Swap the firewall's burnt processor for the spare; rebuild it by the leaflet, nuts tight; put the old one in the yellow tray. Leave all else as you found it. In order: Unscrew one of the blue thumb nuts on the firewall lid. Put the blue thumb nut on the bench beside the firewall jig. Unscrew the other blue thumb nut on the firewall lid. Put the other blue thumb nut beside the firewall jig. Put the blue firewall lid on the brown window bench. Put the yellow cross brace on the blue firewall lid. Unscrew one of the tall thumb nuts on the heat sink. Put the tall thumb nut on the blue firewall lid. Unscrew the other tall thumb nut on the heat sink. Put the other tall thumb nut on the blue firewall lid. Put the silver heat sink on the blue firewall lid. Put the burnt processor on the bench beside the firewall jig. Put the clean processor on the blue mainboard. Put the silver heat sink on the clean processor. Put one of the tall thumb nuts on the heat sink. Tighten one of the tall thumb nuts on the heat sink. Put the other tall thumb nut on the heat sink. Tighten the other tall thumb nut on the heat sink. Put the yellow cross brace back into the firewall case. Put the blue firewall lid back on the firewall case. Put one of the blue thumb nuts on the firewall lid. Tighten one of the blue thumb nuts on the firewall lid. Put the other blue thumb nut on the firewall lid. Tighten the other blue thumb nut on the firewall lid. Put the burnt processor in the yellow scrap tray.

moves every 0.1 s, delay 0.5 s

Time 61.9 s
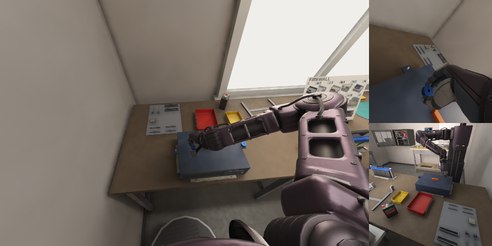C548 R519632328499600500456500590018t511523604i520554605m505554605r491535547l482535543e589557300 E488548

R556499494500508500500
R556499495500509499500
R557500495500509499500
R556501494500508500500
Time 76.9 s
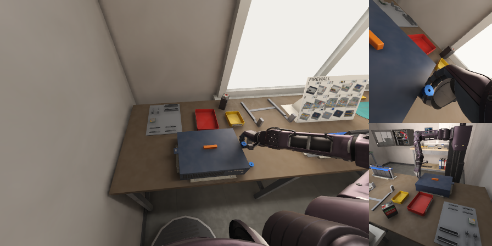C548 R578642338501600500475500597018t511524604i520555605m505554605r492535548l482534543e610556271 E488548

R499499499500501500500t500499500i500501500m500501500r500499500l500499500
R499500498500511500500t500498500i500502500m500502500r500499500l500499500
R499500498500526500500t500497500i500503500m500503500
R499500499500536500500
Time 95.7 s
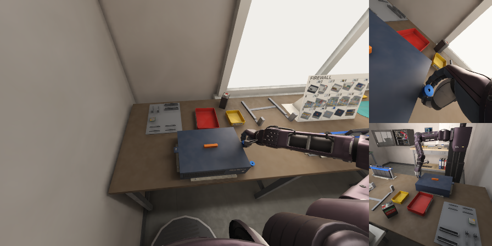C548 R579639338500600499519501598026t511520604i520559605m506559606r491535547l482535543e610556273 E488548

R499500499499541500500r500500504
R500498500500546499500r500500503l500500501
R500498500500552499500r500500502l500500501
R500497500500556499500r500500502l500500501e461483531
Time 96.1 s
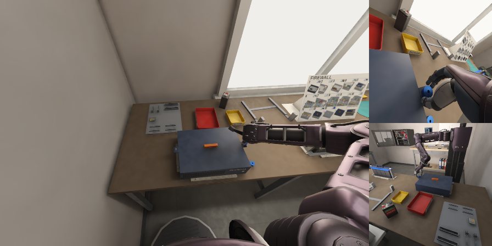C548 R579639338499600500583501556027t512520604i520559605m506560606r492534550l482534545e603560285 E488548

R499499500500555500500l501500501e467492524
R499498501500537500500l501500501
R499498500500515500500l500500501
Rl500500501
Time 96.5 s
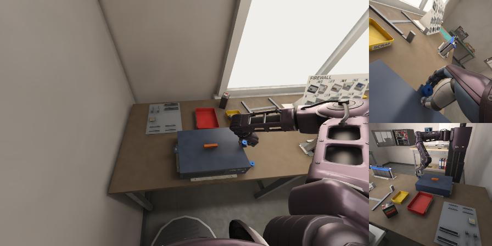C548 R579639338500600500600500493028t512519604i520559605m506560606r492534554l481533547e589553301 E488548

Rl500500501
Rt500504500i500495500m500494499l501499502
R499500499
Rt500504500i500495500m500494500l500500501
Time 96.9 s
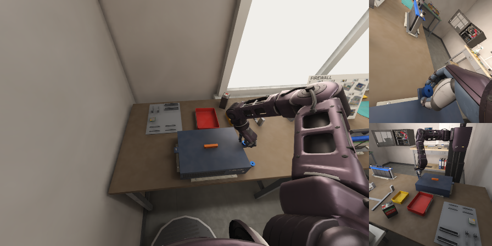C548 R579639338500600500582500443028t512519604i520559605m506560606r492534555l482533548e581551307 E488548

R500500498500499500500t500499500i500495500m499500500
Rt500502499i500498499m499499499
R499500499t501509498i499497499m500497498r500500498l500500498
R499500499500497500500t501512498i499497499m500496499l501500498
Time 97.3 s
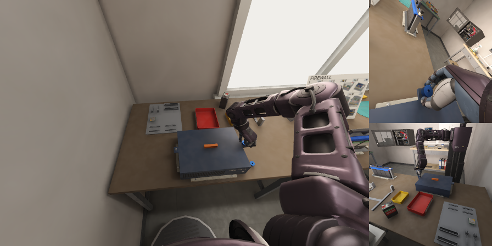C548 R579639338500600500582500443022t513521604i520556605m506556605r492534555l482532550e581551307 E488548

R499499499500479500500t501509498m500497499r500500497l501500498e502491498
R500499499500458500500t500509498i499495499m500496499l501500498
R500499499500446500500t500510497r500500498
R500500499500443500500t500512497i499494498m500495498r500500498l500500498
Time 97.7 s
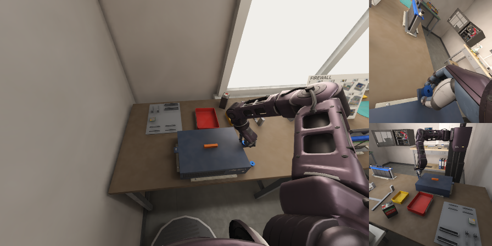C548 R579639338500600500583500443020t513521604i520554605m505554604r492534555l482533550e581551307 E488548

R499500499500444500500t500514496i499493498r500500498l500500498e539509468
R499500499500444500500r500500498e543517459
R499500499501444501500t500513497m500495498r500500498l500501498
R498500499501443501500r500501498
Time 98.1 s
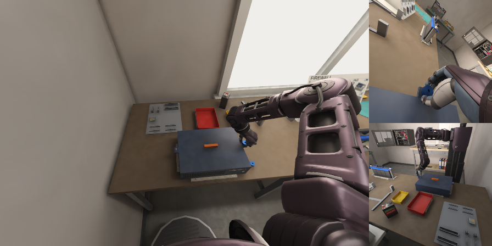C548 R579639338500600500600500491019t513522604i520554606m505554605r492534552l483533547e585547304 E488548

R498500499500443500500
R499500499500444500500
R500500499500451500500
R500500499500459501500t500511497m500493498r500501499l500501499
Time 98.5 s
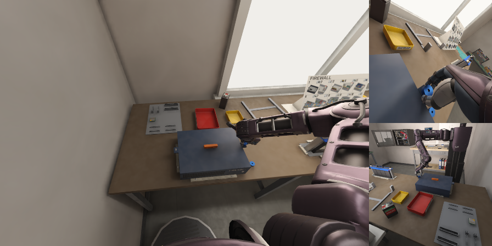C548 R579639338500600499575501566018t513523604i520555605m505554604r492533550l482533545e601551289 E488548

R499500499500465501500
R499499500501475501500
R499499500501488501500
Rr499501499
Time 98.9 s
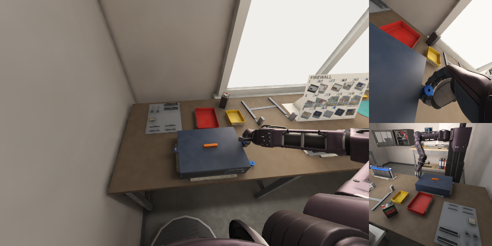C548 R578639338501600499506501600018t513524604i520555606m505555605r492534548l482534544e610555272 E488548

hold
Rt502511497
R499500499t501505499i500497499m500497499
Rt500499500i500501500m500501500r501500500
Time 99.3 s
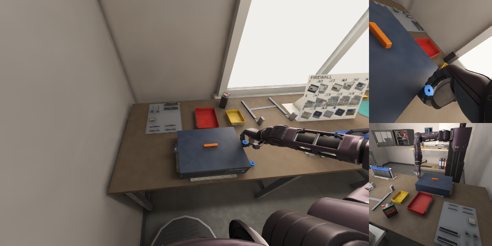C548 R578638338500600500470500595018t512524604i520555606m505555605r492535547l482535543e612556268 E488548

R499500499499510500500t500498500i500502500m500502500
R499500499499524500500t500496500i500504500m500504500
R499500500500534499500
R500500501501540499500t500499500
R500499501501548500500
R499499500500554500500i500501500r499499501l500500501
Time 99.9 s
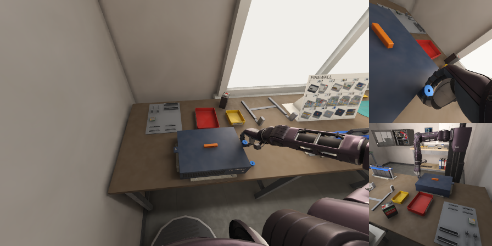C548 R579638338500600500474500597022t512522604i520557606m505557605r492536547l482535543e612556268 E488548

R498500500500557500500t500499500r499499503l500499503
R498500500500555500500r500497504l500499502
R498501500499548500500r500499505l500499504
R499500499499543500500t501500500i500499500
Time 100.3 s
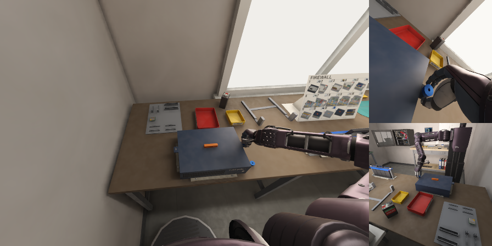C548 R579639338500600500530500595027t512520604i520559606m505559605r492536547l482535543e609556274 E488548

R500499499500545499500r500500502
R500498500500551499500r500500502l500500501
R500497501500555499500l500500501
R499498500500557500500r500500502e464490527
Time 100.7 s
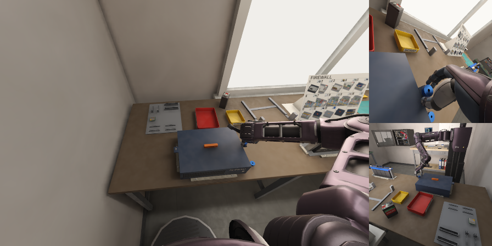C548 R579639338499600500588501548028t512519604i520560606m505559605r492533551l482534546e600557289 E488548

R499499500500543500500l501499502
R498499500500521500500e488500508
R499499499
hold
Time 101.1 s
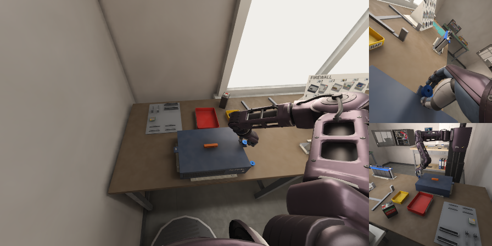C548 R579639338500600500598500479028t513519604i520559606m505559605r492534554l481534548e587551303 E488548

Ri500498500m500499500
Rt500504500i500494500m500495500
R500500499i500494500
Rt500504500i500494500m500495500
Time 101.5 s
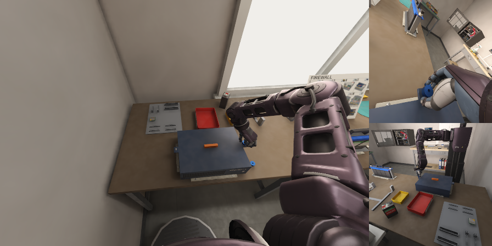C548 R579639338500600500582500443028t513519604i520559606m505559605r492533556l482533550e580550307 E488548

Rt500499500i500499499
Rt500505499i500497499m500499499
R499499499500499500500t501510497i499495498m500497498r500500498l500500498
R499499499500485500500t501514496i499493498m500495498
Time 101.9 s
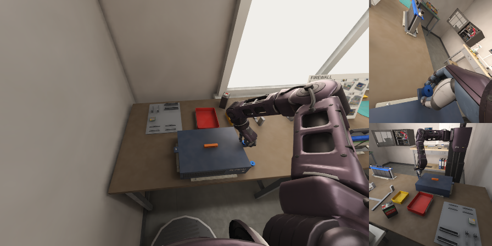C548 R579638338500600500582500443021t513521604i520555606m505556605r492533556l482533550e580550307 E488548

R499499499500463500500r500500497l501500498
R500499498500449500500i499493498m500494498l501501498
R500499498500444500500t500513497i499492498r500500498
R499499498500444501500t500514497r500500498l500500498e537506470
R499500498500444501500t500514496r500500498l500500498e545515459
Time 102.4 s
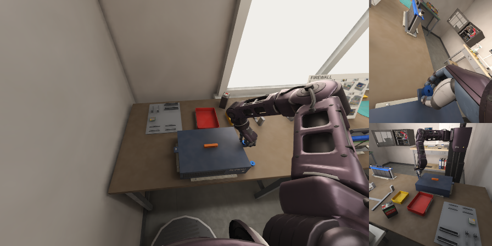C548 R579639338500600500584500446019t513522604i520554605m505554605r492533555l482533549e581549307 E488548

R499500498501443501500r500500498e546521451
R499500498501443500500
R499500498501443500500m499493497r500501498l500500498
R499500499500444500500
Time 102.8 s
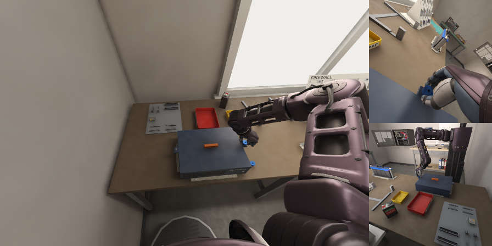C548 R579639338500600499599500515018t514523604i520553605m506554605r492533552l483534547e591548299 E488548

R500499499500449500500
R500499498500457500500
R500500498500464501500r500501499l500501500
R500500499500471501500
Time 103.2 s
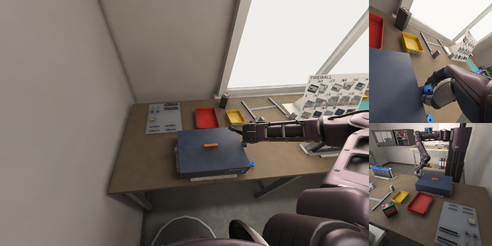C548 R578639338500600500556500583018t514524604i521554606m506555605r492533550l482533545e606554280 E488548

R500499499501484501500
Re502504496
R500499500500500500500i498491497r499501499l500501499e500506495
Re500504497
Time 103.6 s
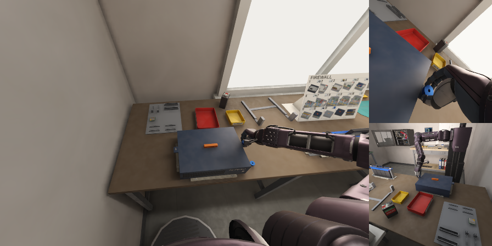C548 R578638338501600499490501600017t513524604i521554606m505555605r492534548l482533543e611556268 E488548

hold
hold
hold
Rt500508498i499495499m500496499
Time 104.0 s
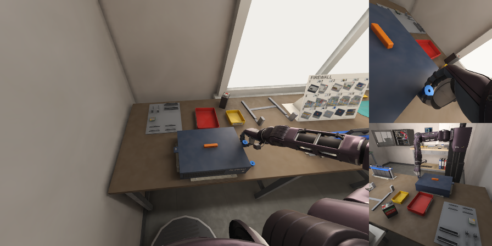C548 R579638338500600500470500595017t513524604i521554606m505555605r492535548l482534543e612557267 E488548

R500500499500503500500t500501500i500499500m500499500
R500500498499515500500t500498500i500502500m500502500
R499500499499527499500t500496500i500504500m500504500
R499500500500534499500
R499499500501543500500t500498500
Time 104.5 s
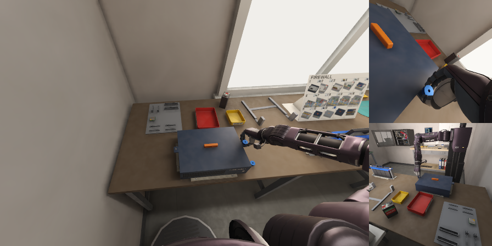C548 R579638338500600500470500595018t513524604i520553606m505555605r491536547l481535542e612557267 E488548

R499499500501551500500
R498499500501556500500e483509532
R498500500500557500500i500502500r500498502l500499501
R498502499499553500500r500498505l501498505e475500540
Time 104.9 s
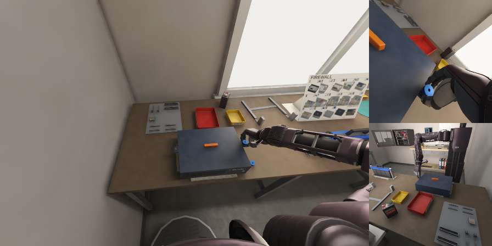C548 R579638338500600499496501600024t513521604i521557606m505558605r491536547l481535542e612557269 E488548

R497501500499548500500r500498505l500499503e468482546
R499498500499547499500i499500499m501501500r500500503l500500504
R500497500499550499500t499499500r500500502l500499503
R500498499500555500500l501499503e460481535
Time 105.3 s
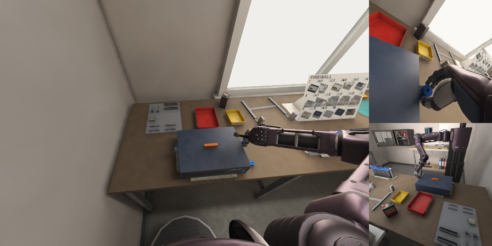C548 R579638338499600501564500577026t513520604i521558606m505559605r491536547l481535542e606560281 E488548

R500498499500557500500r500500502e463487529
R498498500500551500500e471493520
R498499500500530500500r500500502l500500501
hold
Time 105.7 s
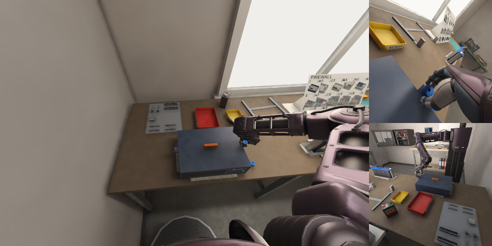C548 R579638338500600500599500517027t513519604i520560605m505559605r491534552l481534547e592553298 E488548

R499499499
hold
R499499500500500500500
Rt500501500i500499500m500498500
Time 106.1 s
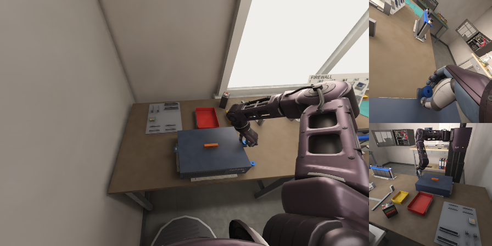C548 R579638338500600500584500446028t512519604i520560605m506560605r491534554l482533549e581549307 E488548

R499500499t500504500i500496500m500495500
Rm500495500
Rt500504500i500496500m500495500
R499499499500499500500t500499500i500496500m500495500
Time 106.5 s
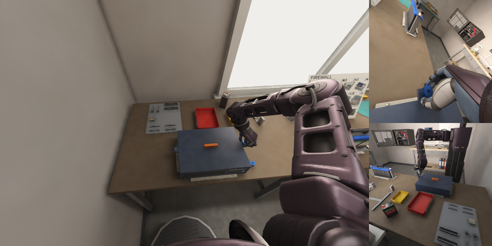C548 R579638338500600500582500443028t512519604i520560605m506560605r491534555l482533550e580550307 E488548

Ri500496500m500500499
R499499499500499500500t500504500i500499500m499498499
R499499499500484500500t501510498i500497499m499495498r500501498l501500498
R499499499500462500500t501512497i499496498m500493498r500500497
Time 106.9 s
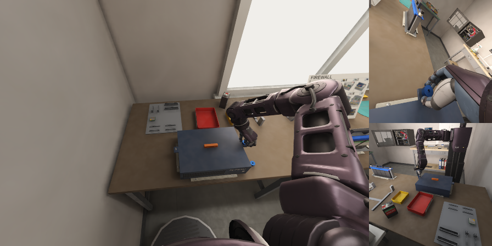C548 R579638338500600500582500443022t512521604i520556605m506556605r491534555l482533550e580550307 E488548

R500499498500448500500t500509498m500495498
R500499498500444500500t499511498i499494499m500493498r500500498l501500498
R500499499500443500500t499513497i499494499r500500498
R499500498500444501500t499515496i499493498m500492497r500500498l500500498e544515459
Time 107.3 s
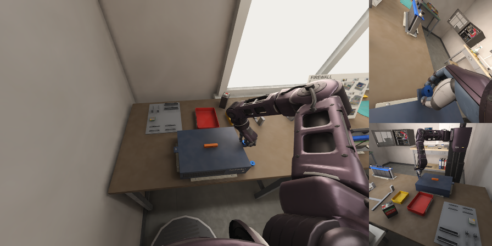C548 R579638338500600500584500446020t513521604i520555605m505555605r491534555l482533550e581549307 E488548

R498500498500443501500r500500498l500500498e547524450
R499500498500443500500r500500498
R499500498501443500500t499513496r500501498l500501498
R499500498501443500500r500501498
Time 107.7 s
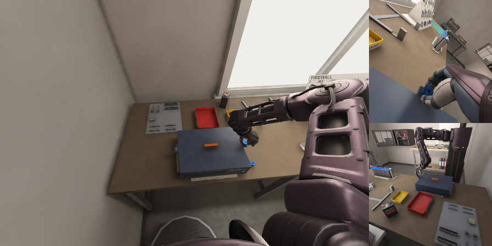C548 R579638338500600500599500517018t514523605i520554605m505554605r491534552l483533547e591547298 E488548

R500500498500450500500
R500500498500459500500
R500500499500464501500e506508482
R500499499500472501500m499490496r500501499l500501499
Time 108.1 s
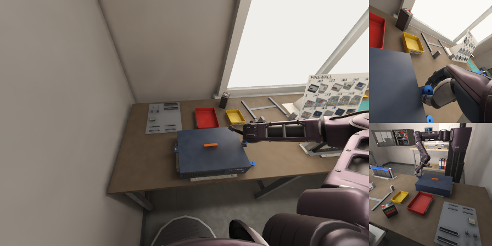C548 R578638338500600499554501584018t513524604i520554605m505554606r492534550l482533545e607554279 E488548

R500499499501486501500
R500500499500496500500
hold
hold
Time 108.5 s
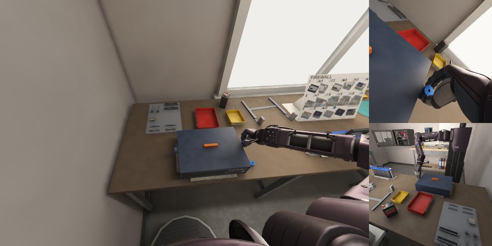C548 R578638338501600500489501599018t513524604i520554605m505555606r492534548l482534544e612557268 E488548

Rt500507498i500496499m500495498
R500500499500503500500t500501500i500499500m500499500
R500500499500515500500t500498500i500502500m500502500
R499500499499527500500t500496500i500504500m500504500
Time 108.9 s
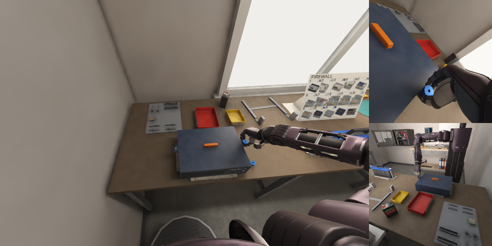C548 R579637338500600500470500595018t513524604i520554605m504554605r492535547l482535543e612557267 E488548

R500500500500535500500
R499499500501543500500
R499499500501551500500
R498499501500555500500m500501500
